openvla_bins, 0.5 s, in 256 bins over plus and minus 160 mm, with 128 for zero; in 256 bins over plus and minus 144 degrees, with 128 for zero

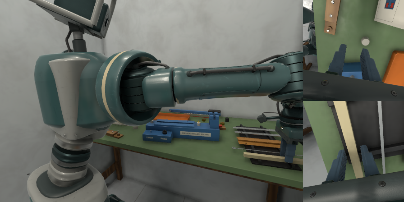R 490 200 562, 6 97 22, 33 -23 92, 28. L -172 3 917, 5 97 23, 51 -22 83, 28. Base. Camera 391, -6 -97 -23

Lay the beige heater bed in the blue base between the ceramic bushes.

128 128 128 128 128 128 0 128 128 128 128 128 128 64 128 128 128
